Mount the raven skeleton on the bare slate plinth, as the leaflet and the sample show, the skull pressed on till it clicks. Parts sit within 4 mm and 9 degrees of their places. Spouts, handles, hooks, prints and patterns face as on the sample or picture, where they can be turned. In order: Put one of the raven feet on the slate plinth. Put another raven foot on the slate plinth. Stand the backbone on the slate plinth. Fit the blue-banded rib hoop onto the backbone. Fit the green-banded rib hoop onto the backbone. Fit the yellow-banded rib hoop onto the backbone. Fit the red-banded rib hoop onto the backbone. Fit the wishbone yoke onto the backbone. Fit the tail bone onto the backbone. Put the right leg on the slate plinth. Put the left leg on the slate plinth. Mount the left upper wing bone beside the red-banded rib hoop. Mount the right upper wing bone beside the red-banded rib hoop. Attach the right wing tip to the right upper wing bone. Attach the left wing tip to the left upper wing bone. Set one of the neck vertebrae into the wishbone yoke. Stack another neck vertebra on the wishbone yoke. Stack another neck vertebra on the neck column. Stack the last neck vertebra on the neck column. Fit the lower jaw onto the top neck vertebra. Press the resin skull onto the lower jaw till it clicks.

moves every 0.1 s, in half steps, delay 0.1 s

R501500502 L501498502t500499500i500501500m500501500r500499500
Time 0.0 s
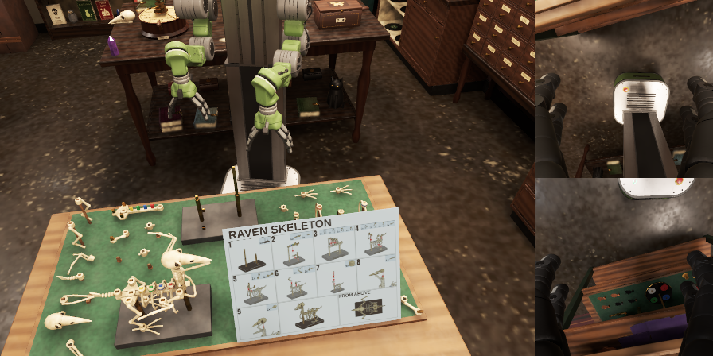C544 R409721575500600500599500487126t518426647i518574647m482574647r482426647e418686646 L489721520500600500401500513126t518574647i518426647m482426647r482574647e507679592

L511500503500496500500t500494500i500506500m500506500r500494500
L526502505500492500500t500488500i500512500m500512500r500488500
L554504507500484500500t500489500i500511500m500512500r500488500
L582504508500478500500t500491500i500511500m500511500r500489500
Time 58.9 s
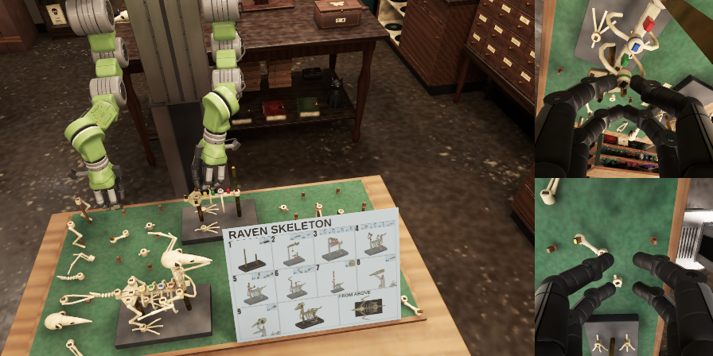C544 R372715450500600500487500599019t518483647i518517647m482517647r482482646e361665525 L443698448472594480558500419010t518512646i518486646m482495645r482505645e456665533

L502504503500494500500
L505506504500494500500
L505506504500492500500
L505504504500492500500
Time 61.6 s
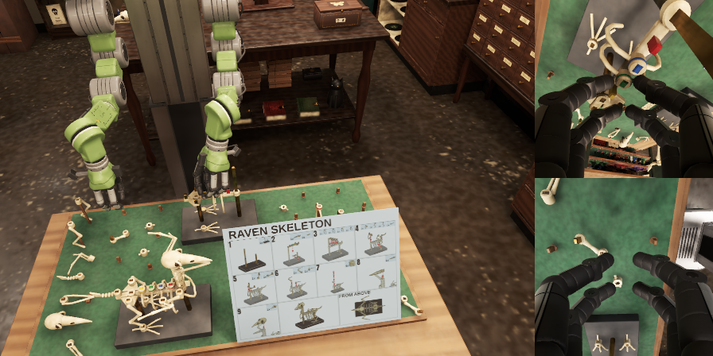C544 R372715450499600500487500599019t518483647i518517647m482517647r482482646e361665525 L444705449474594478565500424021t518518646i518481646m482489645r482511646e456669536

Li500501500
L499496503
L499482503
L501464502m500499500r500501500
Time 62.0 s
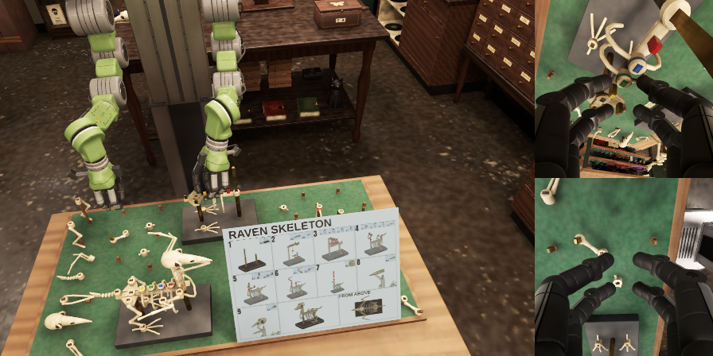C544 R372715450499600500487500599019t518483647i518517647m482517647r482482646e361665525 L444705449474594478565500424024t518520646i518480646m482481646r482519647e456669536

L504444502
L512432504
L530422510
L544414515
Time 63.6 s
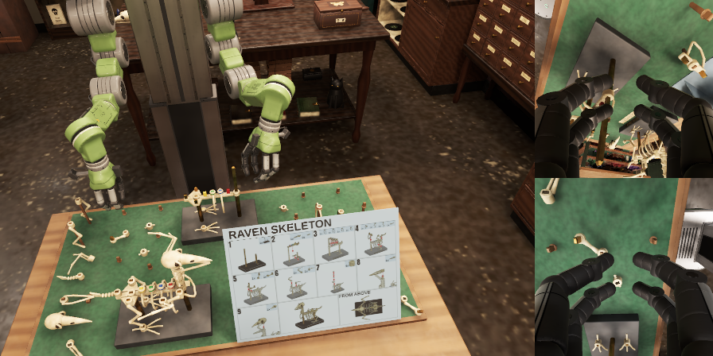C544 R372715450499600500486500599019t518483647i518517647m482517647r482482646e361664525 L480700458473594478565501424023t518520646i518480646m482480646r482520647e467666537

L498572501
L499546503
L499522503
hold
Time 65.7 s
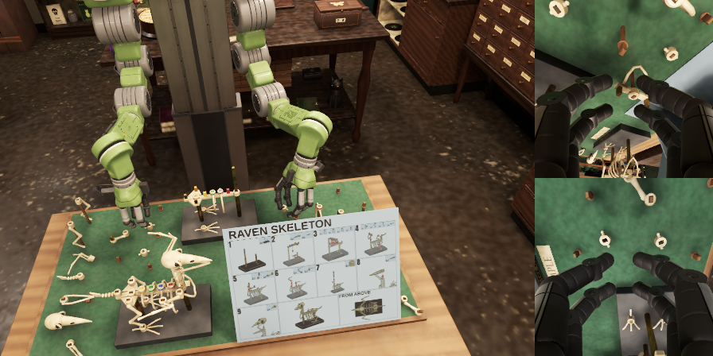C544 R395714432500600500488500599019t518483647i518517647m482517647r482482646e387664507 L504714438474594478564499423023t518520646i518480646m482480646r482520647e492674520

hold
hold
hold
hold
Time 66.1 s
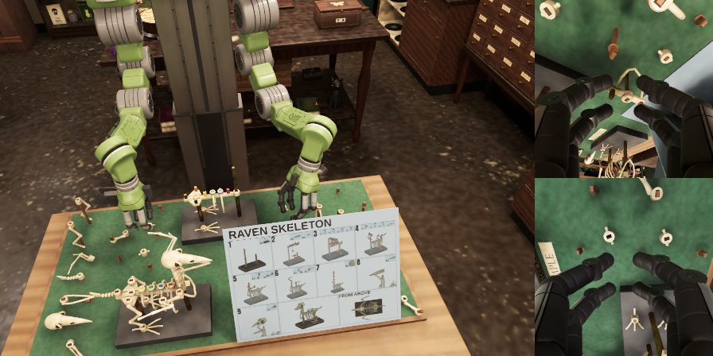C544 R398715430499600500488500599019t518483647i518517647m482517647r482482646e387664506 L506715437473594478564500423023t518520646i518480646m482480646r482520647e492674520

L509496504
L529494501498502501500
L554490504498504504500
L572486507498504504500
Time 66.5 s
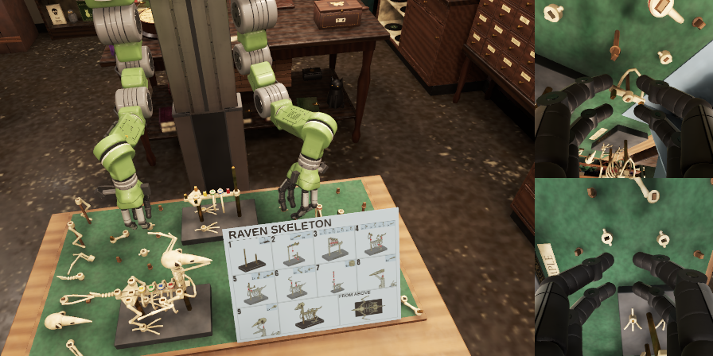C544 R397715431500600500488500599019t518483647i518517647m482517647r482482646e387664506 L508714437473594478563500423023t518520646i518480646m482480646r482520647e493674519

L588480509498504504500
L590482513498504504500
L583498519496504505500
L570520522495504503500
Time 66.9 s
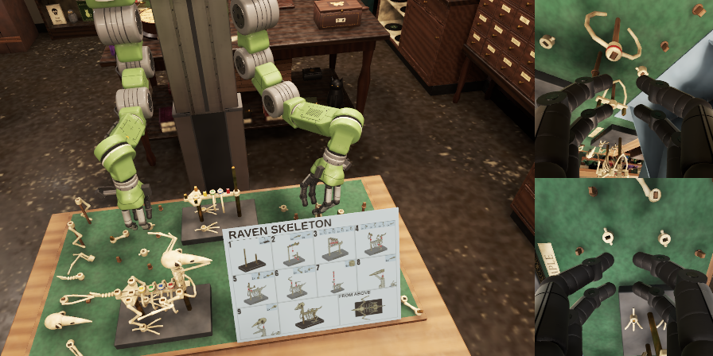C544 R397715431499600500488500599019t518483647i518517647m482517647r482482646e387664506 L524711439469592477561501421023t518520646i518480646m482480646r482520647e501670515

L561540526497504502500
L550548528
L538542523498502501500
L525528518
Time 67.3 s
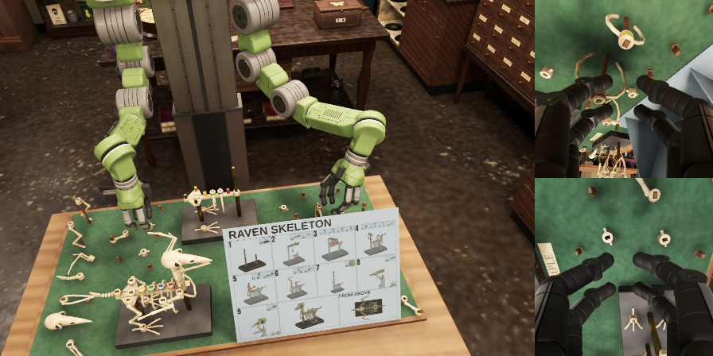C544 R397715431499600500488500599019t518483647i518517647m482517647r482482646e387664506 L537718444466591476559500419023t518520646i518480646m482480646r482520647e507670516

L511514510
L501504506500500500500
hold
hold
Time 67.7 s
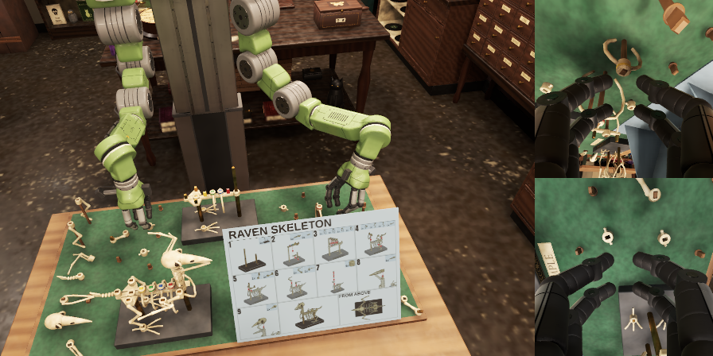C544 R397715431499600500488500599019t518483647i518517647m482517647r482482646e387664506 L541722446466591476558500419023t518520646i518480646m482480646r482520647e508671516

L498508501
L498518501
L497522502
L498520501
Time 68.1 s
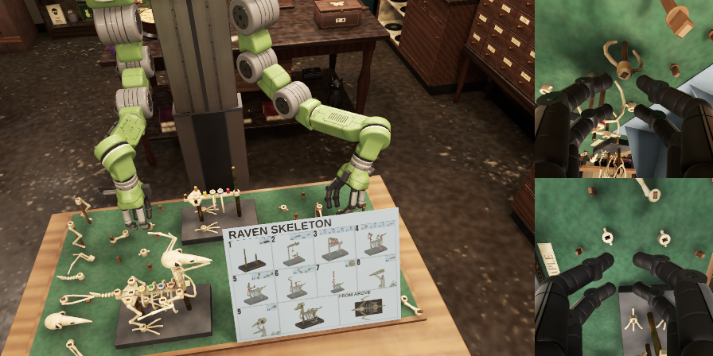C544 R397715431499600500488500599019t518483647i518517647m482517647r482482646e387664506 L541724446465591476558500419023t518520646i518480646m482480646r482520647e509672516

L497512502
hold
hold
L499498503t500498500i500502500m500502500r500497500
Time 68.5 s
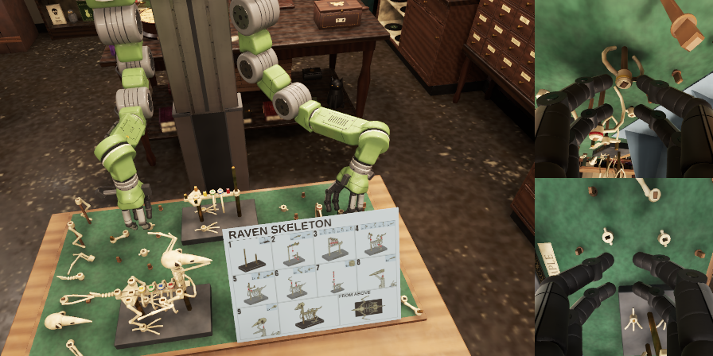C544 R397715431499600500488500599019t518483647i518517647m482517647r482482646e387664506 L541727446465591476558500419023t518520646i518480646m482480646r482520647e508673516

Lt500496500i500504500m500505500r500495500
Lr500495500
Lt500496500i500504500m500505500r500495500
Lt500496500i500504500m500505500r500495500
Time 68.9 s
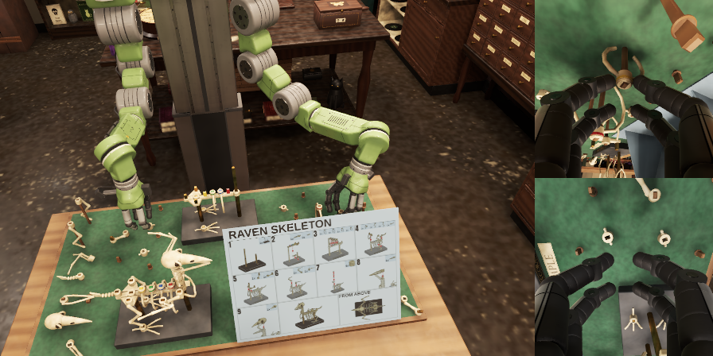C544 R397715431499600500488500599019t518483647i518517647m482517647r482482646e387664506 L541727446466591476558500419016t518516646i518484646m482484646r482515647e508673516

Lt500496500i500504500m500505500r500495500
Lt500501500i500499500m500505500r500495500
Lm500505500r500495500
Lm500505500r500495500
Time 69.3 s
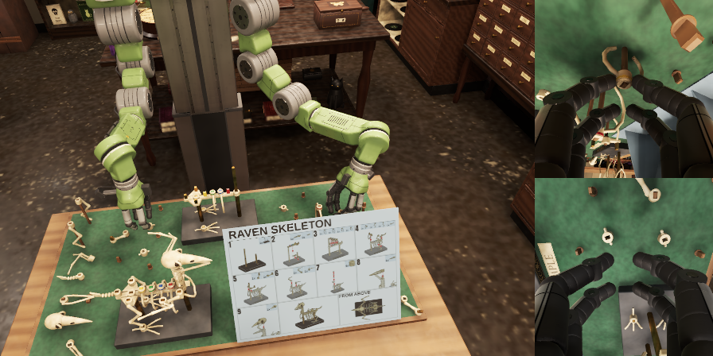C544 R397715431499600500488500599019t518483647i518517647m482517647r482482646e387664506 L541727446466591476558500419015t518515647i518484647m482490647r482510647e508673516

Lm500505500r500495500
Lt500495498i500506498m500505497r500494497
Lt500487495i500518493m500516491r500484491
Lt500501500i500501500m500502499r500498499
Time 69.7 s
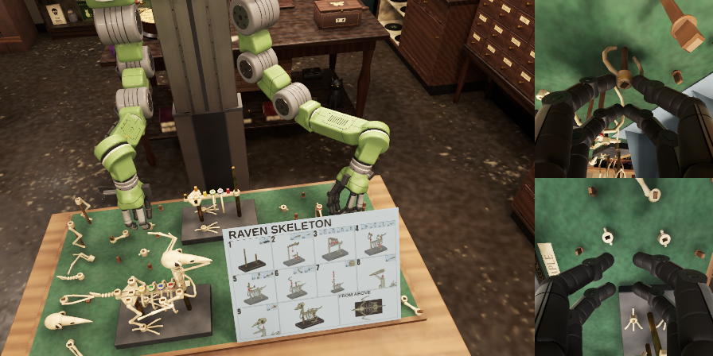C544 R397715431499600500488500599019t518483647i518517647m482517647r482482646e387664506 L541727446466591476558500419013t518514646i518485646m482493646r482506646e508673516

Lt500494498i500510496m500512495r500488495
Lt500486494i500520491m500522489r500478488
Lt500480491i500527486m500529483r500471482
L498496501m500528483
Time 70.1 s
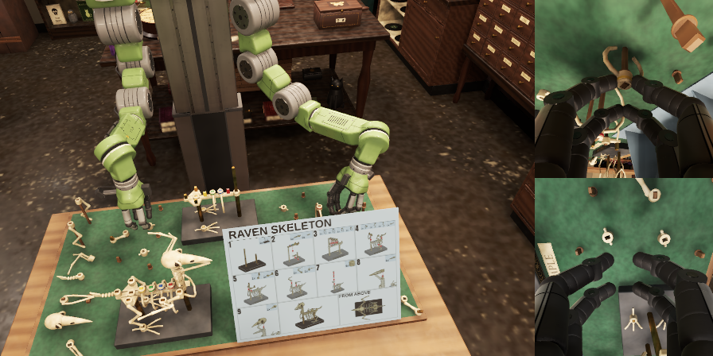C544 R397715431499600500488500599019t518483647i518517647m482517647r482482646e387664506 L541727446466591476558500419011t518514646i518487646m482495646r482505646e508673516

L498490501
L498484501
L498476501
L498468501
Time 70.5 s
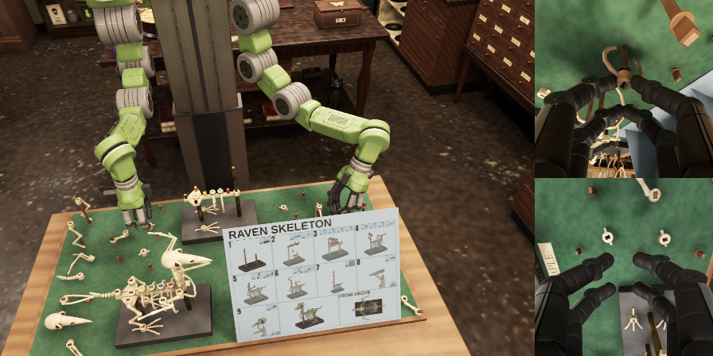C544 R397715431499600500488500599019t518483647i518517647m482517647r482482646e387664506 L541725446466591476558500419010t519513646i518487646m482495646r482505646e508672516

L498462501
L498458504
L494442501
L486428500
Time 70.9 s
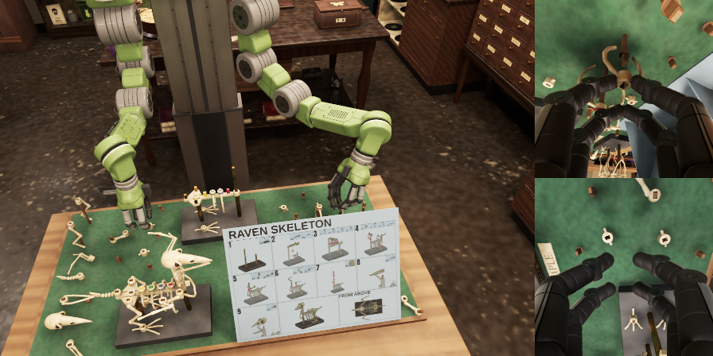C544 R397715431499600500488500599019t518483647i518517647m482517647r482482646e387664506 L541717446466591475558500419010t518513646i518487646m482495646r482505646e508670516

L462426495
L434438492
L411450489
L400456487
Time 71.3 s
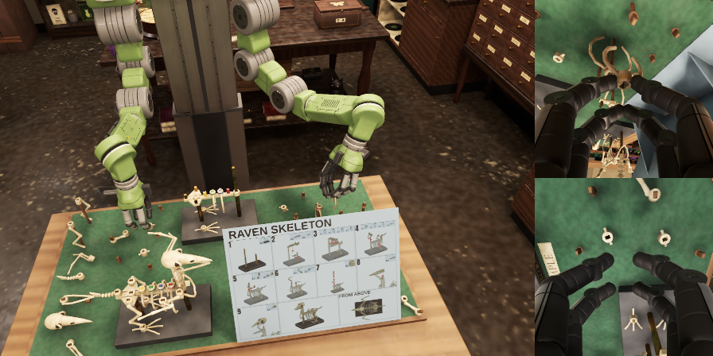C544 R397715431499600500488500599019t518483647i518517647m482517647r482482646e387664506 L532704444466591475558500419010t518513646i518487646m482495646r482505646e505666516

L397460486
L397460486
L399460485
L399460485
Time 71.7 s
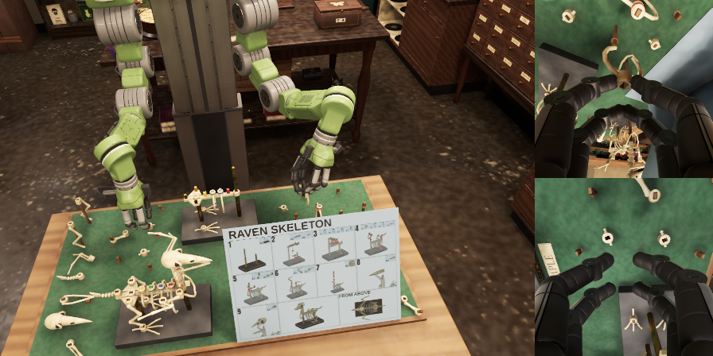C544 R397715431499600500488500599019t518483647i518517647m482517647r482482646e387664506 L511696441466591476558500419010t518513646i518487646m482495646r482505646e497667518

L400462487e473494498
L398460488e474494495
L397460486e475494490
L397460486e472494485
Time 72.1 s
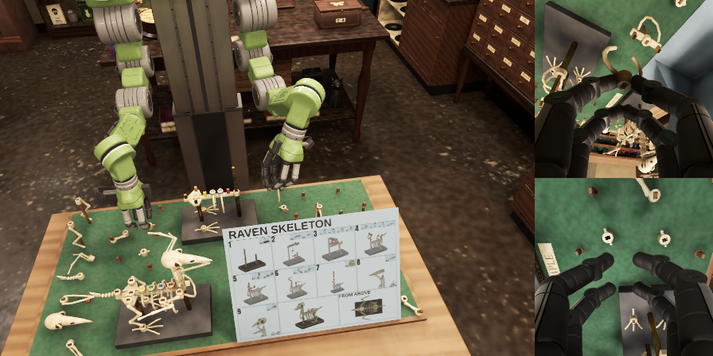C544 R397715431499600500488500599019t518483647i518517647m482517647r482482646e387664506 L490688437466591476558500419010t518513646i518487646m482495646r482505646e491666518

L400460487e472492482
L399464489e473494484
L398480502e471502495
L397496516498500501500
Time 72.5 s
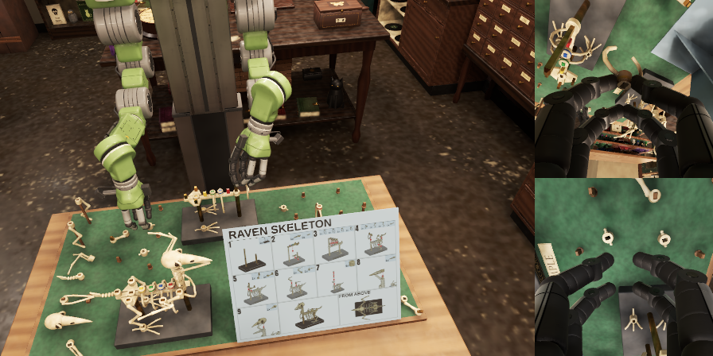C544 R397715431499600500488500599019t518483647i518517647m482517647r482482646e387664506 L470680434466591476558500419010t518513646i518487646m482495646r482505646e485665515

L403518537
L410532549
L418542553
L425542549
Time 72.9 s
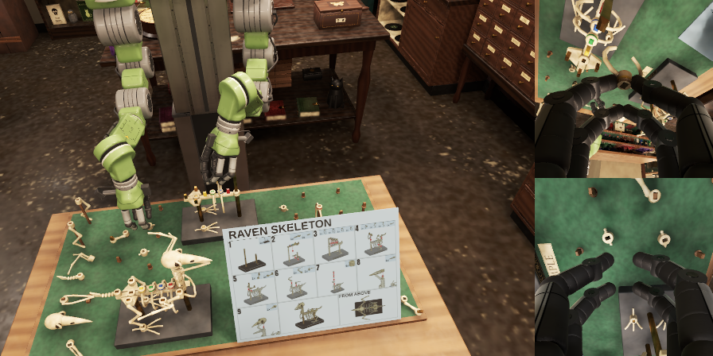C544 R397715431500600500488500599019t518483647i518517647m482517647r482482646e387664506 L450685441466591475559499419010t518513646i518487646m482495646r482505646e479670520

L440542540
L459538528
L481536514
L494532506
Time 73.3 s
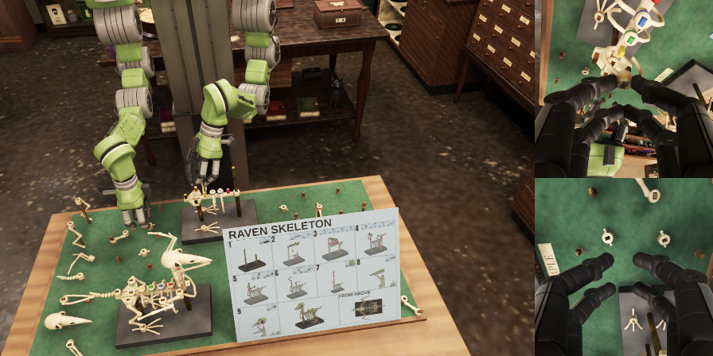C544 R397715431500600500488500599019t518483647i518517647m482517647r482482646e387664506 L439693448466591475559499419010t518513646i518487646m482495646r482505646e477676527

L499520503
L502508503
hold
hold
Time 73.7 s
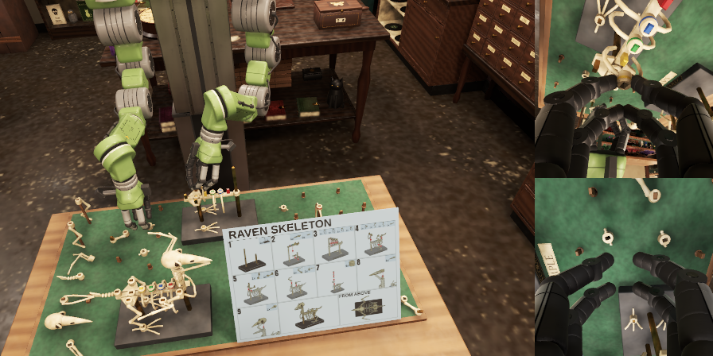C544 R397715431499600500488500599019t518483647i518517647m482517647r482482646e387664506 L439697448466591475558500419010t518513646i518487646m482495646r482505646e477679528

hold
hold
L501498502
hold
hold
L502500503
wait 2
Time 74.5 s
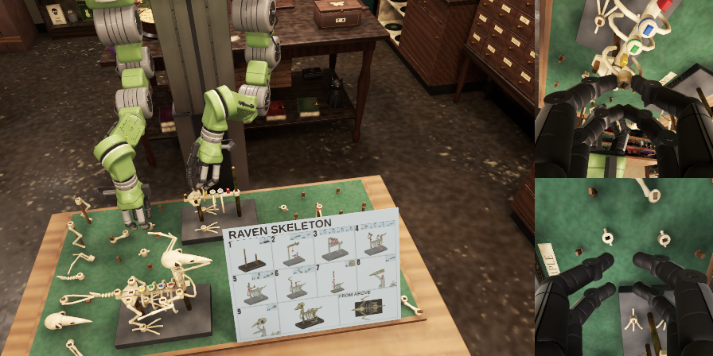C544 R397715431500600500488500599019t518483647i518517647m482517647r482482646e387664506 L439697448466591475558500419010t518513646i518487646m482495646r482505646e477679529

L501500502500498500500
L501504502500496500500
L499508503500492500500
L499510503499490498500
L499508503499490498500
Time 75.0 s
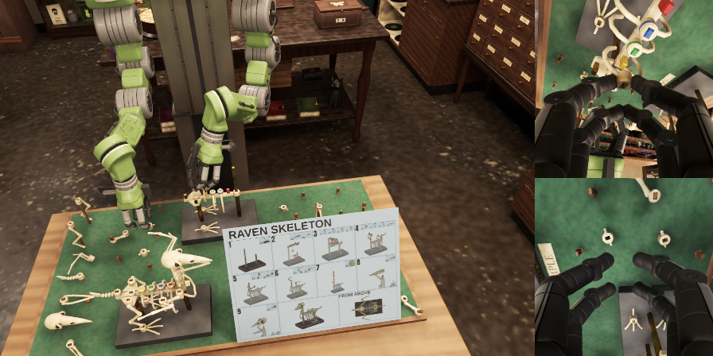C544 R397715431500600500488500599019t518483647i518517647m482517647r482482646e387664506 L439698448467591474561500421010t518513646i518487646m482495646r482505646e478679529

L501508502500492500500
L501510502500494500500
L501510502
L499510503
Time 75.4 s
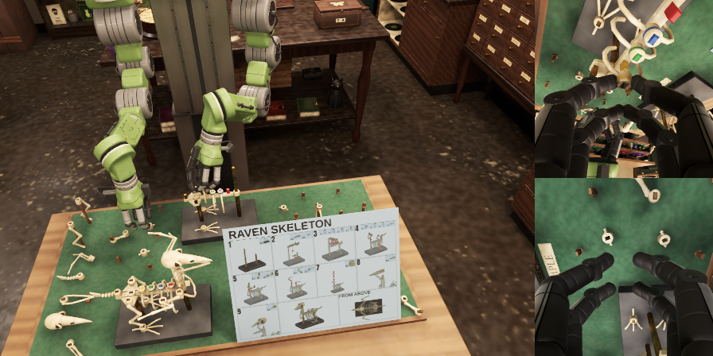C544 R397715431500600500488500599019t518483647i518517647m482517647r482482646e387664506 L439700448469591472565499424010t518513646i518487646m482495646r482505646e478680530

L501512502
L501512502
L501510502
L501510502
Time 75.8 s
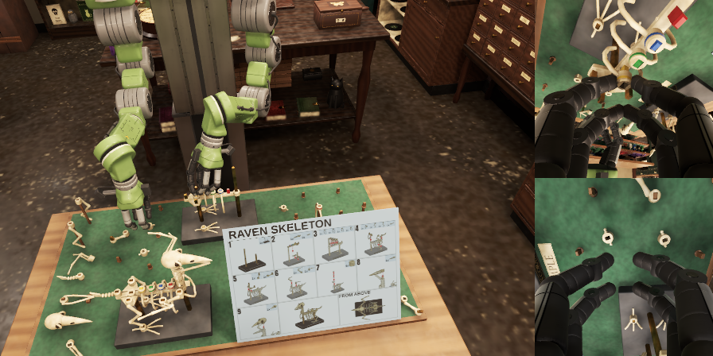C544 R397715431500600500488500599019t518483647i518517647m482517647r482482646e387664506 L439703448469591472565499424010t518513646i518487646m482495646r482505646e478681531

L499510503
L499510503
L499506503
hold
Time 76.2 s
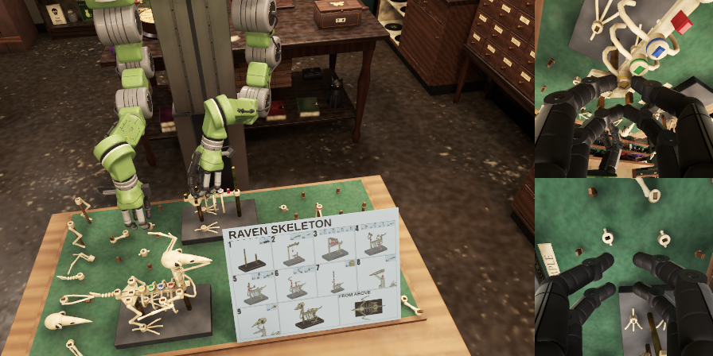C544 R397715431500600500488500599019t518483647i518517647m482517647r482482646e387664506 L439705448469591472565499424010t518513646i518487646m482495646r482505646e478682532

hold
Lt500487494i500519492m500520489r500479489
Lt500496498i500506498m500506497r500494497
Lt500501500i500499500m500499500r500501500
L501500502t500501500i500499500m500499500r500501500
Lt500502500i500498500m500499500r500501500
Lt500502500i500498500m500498500r500502500
Lt500506500i500494500m500492500r500508500
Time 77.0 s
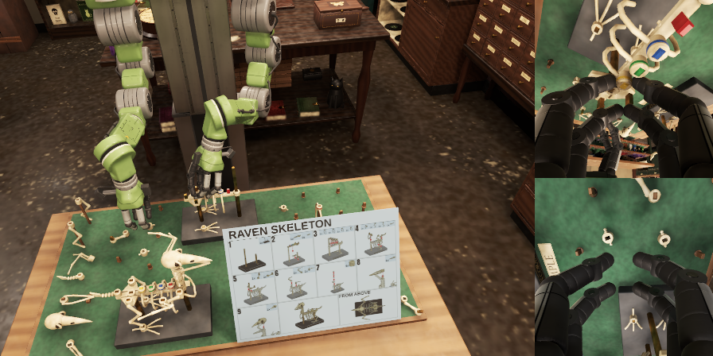C544 R397715431500600500488500599019t518483647i518517647m482517647r482482646e387664506 L439705448469591472565499424015t518515646i518484646m482493646r482507647e478682532

Lt500506500i500494500m500489500r500512500
Lt500503500i500496500m500490500
Lt500499500i500500501r500507500
L499496503t500499500
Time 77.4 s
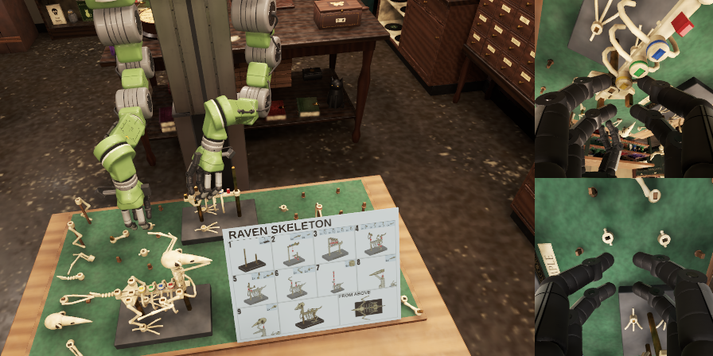C544 R397715431500600500488500599019t518483647i518517647m482517647r482482646e387664506 L439706448469591472565499424026t518521646i518479646m482483646r482517646e478682532

L499482503
L501470502
L504464500m500499500
L513466494
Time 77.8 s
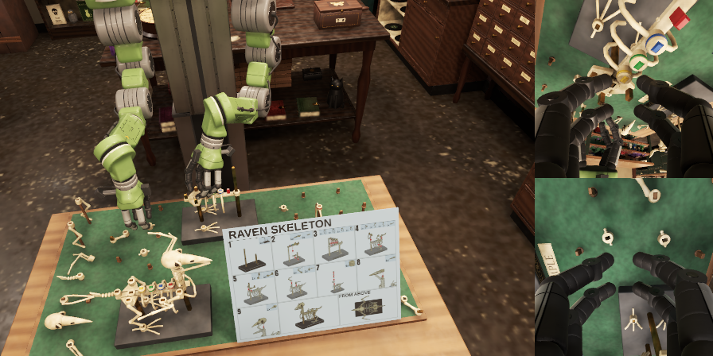C544 R397715431500600500488500599019t518483647i518517647m482517647r482482646e387664506 L439702448469591472566499424024t518520646i518480647m482481646r482520646e478681531

L533466484498500501500
L553466472
L571462463499502503500
L581456457498502504500
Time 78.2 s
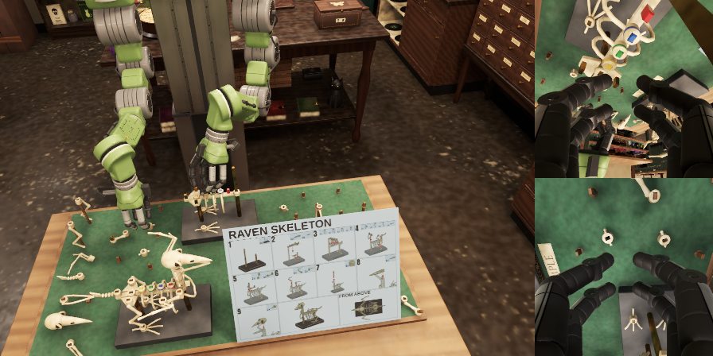C544 R397715431500600500488500599019t518483647i518517647m482517647r482482646e387664506 L445696445468590471565499424024t518520646i518480647m482480646r482520646e478678528

L587454454
L585460459497500502500
L583480475497502502500
L582504492497502502500
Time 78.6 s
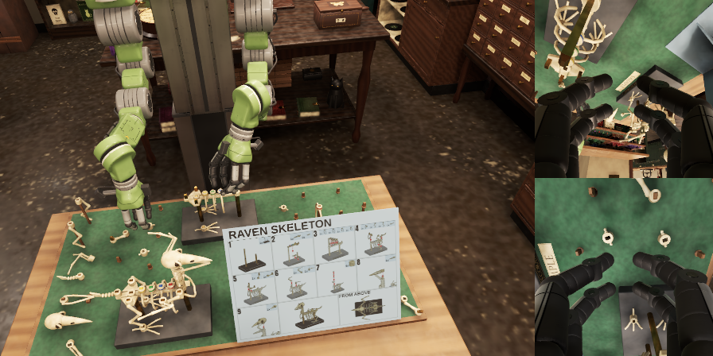C544 R397715431500600500488500599019t518483647i518517647m482517647r482482646e387664506 L462687436466589471565500424024t518520646i518480647m482480646r482520646e482673519

L589524506497502502500
L594538515498502504500
L599548519498502504500
L597548520
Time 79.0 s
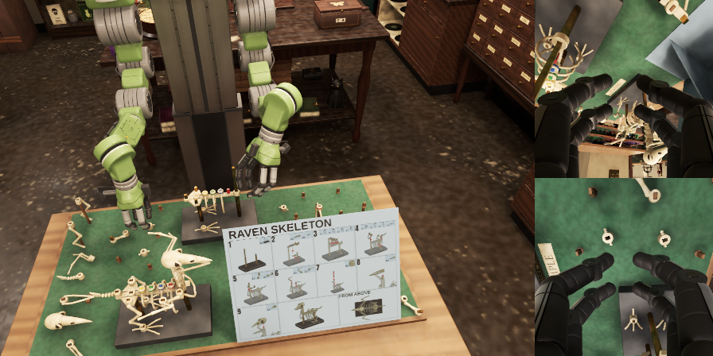C544 R397715431500600500488500599019t518483647i518517647m482517647r482482646e387664506 L480691435463588470563500422024t518520646i518480647m482480646r482520646e487674520

L599548519497500502500
L599546519497500502500
L599546519497502502500
L597544520497502502500
